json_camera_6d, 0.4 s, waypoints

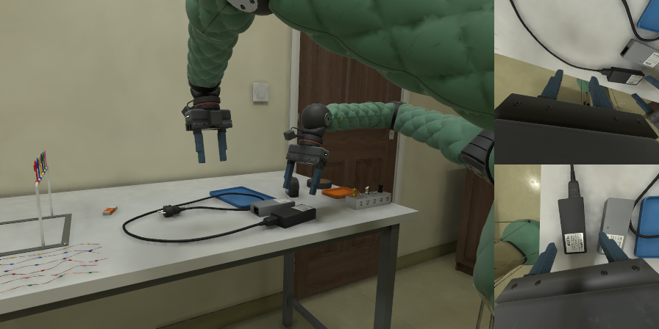R 150 67 921, -25 97 -7, -72 -14 68, 80. L -89 -18 823, 10 99 1, 83 -9 55, 50. Camera 314, 0 -99 -17
{"right": {"position": [0.150, 0.067, 0.921], "rotation": [-0.645, -0.214, -0.734, -0.724, -0.137, 0.676], "gripper": 0.080}, "left": {"position": [-0.089, -0.018, 0.823], "rotation": [-0.547, 0.045, 0.836, 0.831, -0.090, 0.549], "gripper": 0.050}}

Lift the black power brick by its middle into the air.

{"right": {"position": [0.150, 0.078, 0.909], "rotation": [-0.726, -0.233, -0.647, -0.635, -0.132, 0.761], "gripper": 0.080}, "left": {"position": [-0.083, -0.017, 0.835], "rotation": [-0.683, 0.078, 0.726, 0.717, -0.115, 0.687], "gripper": 0.050}}
